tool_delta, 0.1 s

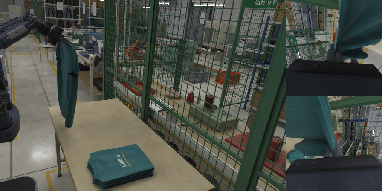R -440 214 1383, 76 50 42, 44 -87 24, 3. L -632 213 1728, 76 50 42, -43 87 -24, 3. Base. Camera 904, 3 35 94, 100 -8 0

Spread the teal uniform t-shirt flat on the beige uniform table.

R502500499500500500499 L498500499500500500499 B500500500
